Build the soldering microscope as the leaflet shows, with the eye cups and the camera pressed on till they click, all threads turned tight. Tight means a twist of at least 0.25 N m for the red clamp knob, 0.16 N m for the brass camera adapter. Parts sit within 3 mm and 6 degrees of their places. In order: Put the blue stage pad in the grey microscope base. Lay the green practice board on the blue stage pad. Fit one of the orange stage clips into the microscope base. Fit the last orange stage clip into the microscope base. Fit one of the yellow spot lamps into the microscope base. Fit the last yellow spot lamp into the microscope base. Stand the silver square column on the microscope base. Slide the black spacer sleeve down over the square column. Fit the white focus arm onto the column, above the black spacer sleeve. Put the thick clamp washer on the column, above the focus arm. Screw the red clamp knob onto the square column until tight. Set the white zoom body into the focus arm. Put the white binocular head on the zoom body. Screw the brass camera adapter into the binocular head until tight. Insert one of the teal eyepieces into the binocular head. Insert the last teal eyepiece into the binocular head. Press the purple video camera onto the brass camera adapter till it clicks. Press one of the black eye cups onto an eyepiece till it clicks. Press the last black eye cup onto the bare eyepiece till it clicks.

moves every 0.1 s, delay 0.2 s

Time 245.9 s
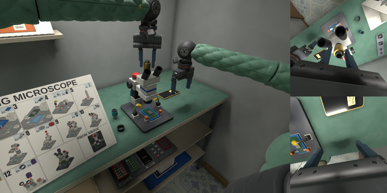C532 R553597417500600500583500556106e656559346 L506555397499600501400499504041e416497307

L499499499500522500500
L499499499500540501500
L500499499500549501500
L500499499499553501500
L500499498499553500500
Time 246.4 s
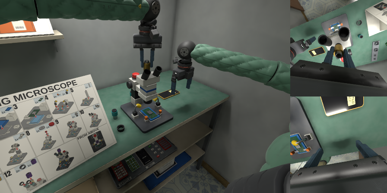C532 R553597417500600500583500556106e656559347 L506555397498600501400498504029e415497307

L500499498500552500500
L500498498500551500500e502520510
L500499498499552500500
L500498498499552500500
L500498498499553500500
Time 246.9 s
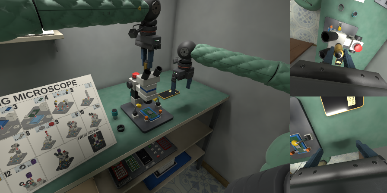C532 R553597417500600500583500556106e656559346 L506555397498600502446497584029e413506310

L500498498499552500500
L500499498499553501500
L500498498499550501500
L500498498499537500500
L500498498499525500500
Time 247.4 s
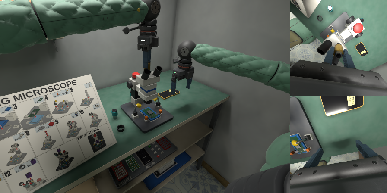C532 R553597416500600500583500556106e656559346 L506555397498600502538498593029e411514313

L500498497499518500500
L500498497499517500500
L500498497499517500500
L500498498499519500500e508506505
L500498498498532501500
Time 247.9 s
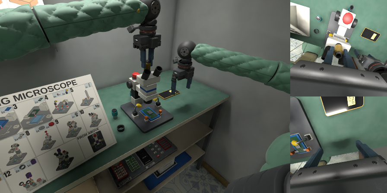C532 R553597416500600500583500556106e656559346 L506555397499600503577499564029e410518314

L500498498498544501500
L500498498499550501500
L499498498499549501500
L499498497499535501500
L499498498499520501500
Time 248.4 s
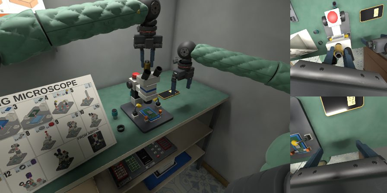C532 R553597416500600500583500556106e656559346 L506555397499600502600501505029e410521315

L499498498499512501500
L500498498499511501500
L500498498499510501500
L499498498499509500500
L499498498500506500500
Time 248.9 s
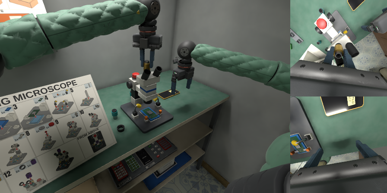C532 R553597416500600500583500556106e656559346 L506555397499600502594502467029e410524316

hold
hold
L499498498500494500511
L499498498500485500500
L499498498500469500500
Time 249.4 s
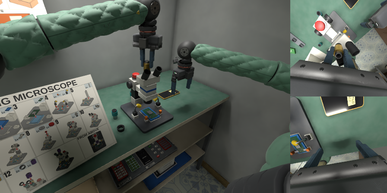C532 R553597416500600500583500556106e656559346 L506555397499600502590502456029e410524316

L500498498500455500500
L500498498500448499500
L500498498501448499500
L499498498501446499500
L500498498501446499500e508490499
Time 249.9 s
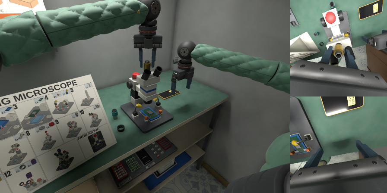C532 R553597417500600500583500556106e656559346 L506555397499600502599501515040e411521316

L500498498501446499500
L499498498501447499500
L499498498501446499500
L500499499501447499500
L500498499501447499500
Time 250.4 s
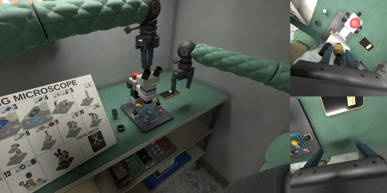C532 R553597417500600500583500556106e656559346 L506555397498600502541499591040e411514313

L500498498501447499500e510489499
L499498498501447499500
L500498498501447499500
L500499498501447499500
L500498499501447499500
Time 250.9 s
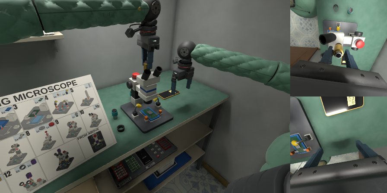C532 R553597417500600500583500556106e656559346 L506555397498600502448498585040e412507310

L500498499501447499500e513487497
L499498498501448499500
L499498498501452499500
L500498498501462499479
L500498498500492500500
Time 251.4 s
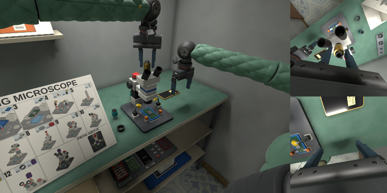C532 R553597417500600500583500556106e656559346 L506555397498600501400498505040e415498307

L500498498500522500500
L499499499499541501500
L499499499499549501500
L500499499499551500500
L500499498500551500500
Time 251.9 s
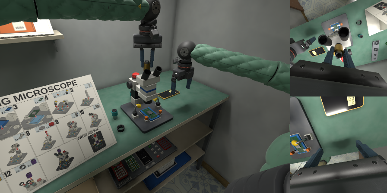C532 R553597417500600500583500556106e656559347 L506555397498600501400498505029e415498307

L500499498500552501500e502520510
L500499498499552501500
L500499498499553500500
L500499498499552500500
L500499498499551501500
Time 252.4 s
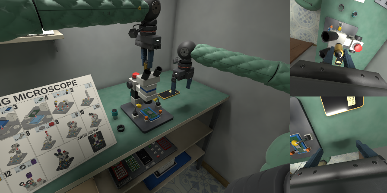C532 R553597417500600500583500556106e656559346 L506555397498600502438497578029e413507311

L500499498499551501500
L500499498499552500500
L500499498499553501500
L500499498499552501500e507515508
L500499498498553501500
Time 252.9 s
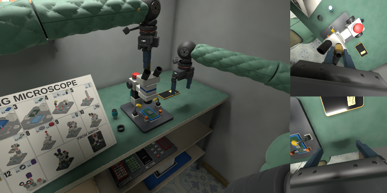C532 R553597417500600500583500556106e656559346 L506555397498600502537498593029e411515313

L500499498498552501500
L500499497499551501500
L499499497499552501500
L499499498498551501500e508503503
L500499498498545501500e509493500
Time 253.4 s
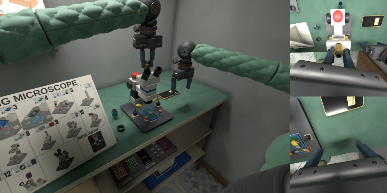C532 R553597416500600500583500556106e656559346 L506555397499600503597501525029e410521315

L500499497499534501500
L499499498499519501500
L499499498499507500500
hold
hold
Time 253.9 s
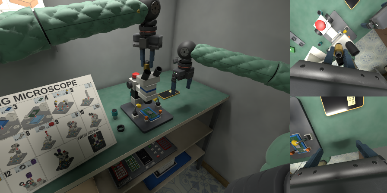C532 R553597417500600500583500556106e656559346 L506555397499600502590502457029e410520315

L499499498500494500512
L499499498500485500500
L499498498500469500500
L500498498500455499500
L501498498500447499500e510491500
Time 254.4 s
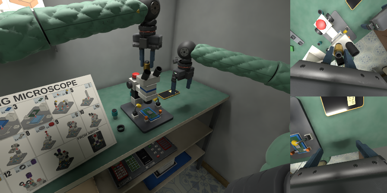C532 R553597417500600500583500556106e656559346 L506555397499600502592502462032e410519315

L500498498500446499500
L500497498501447499500
L499498499501446499500
L499497499501446499500
L500498499501446499500e510488498
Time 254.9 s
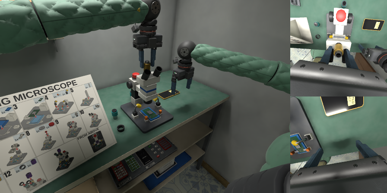C532 R553597417500600500583500556106e656559346 L506555397499600501586500552041e411513313

L500499498501447499500
L500498498501446499500
L499498498501445499500
L499498498501446499500
L500498498501446499500e513487497
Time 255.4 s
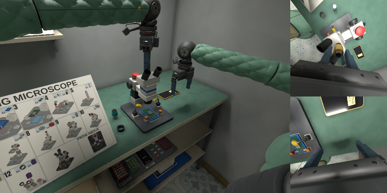C532 R553597417500600500583500556106e656559346 L506555397499600501504499600041e413505310

L500498498501446499500
L500498498501446499500
L500498499501446499500
L499498499501447499500e518486497
L499498498501448499500
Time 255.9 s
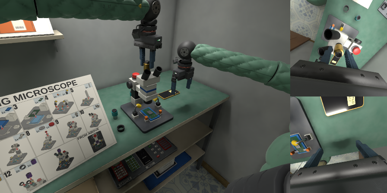C532 R553597417500600500583500556106e656559346 L506555397499600502419498559041e416495306

L500498498501452499500
L500498498500460499500
L499498499500476500500
L499498499500492500500
L500499498500499500500
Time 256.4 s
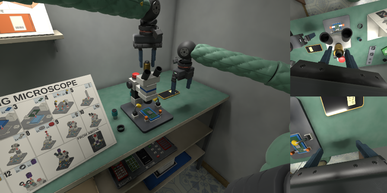C532 R553597417500600500583500556106e656559346 L506555397499600502403499475041e421486301

hold
L500498498500503500479
L500498498500516500500
L499499498500531501500
L499499498500543501500e497521513
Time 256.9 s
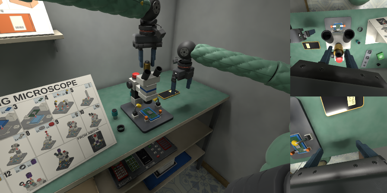C532 R553597417500600500583500556106e656559346 L506555397499600501405499469039e422485301

L499499499500551501500
L500499499499553501500
L500499499499554501500
L500499498500553500500e497524513
L499499498500553500500
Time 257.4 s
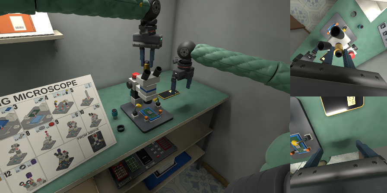C532 R553597417500600500583500556106e656559347 L506555397498600501411498545029e417494305

L499499498499554500500
L500499498499552501500
L500499498499545500500
L500499498499536500500
L500499498499532500500e505514508
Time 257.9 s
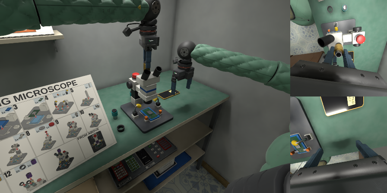C532 R553597417500600500583500556106e656559346 L506555397498600502486498599029e413504309

L500499498499530500500
L500499498499523500500
L500499498500515500500
L500499498500511500500
L499499498499510500500
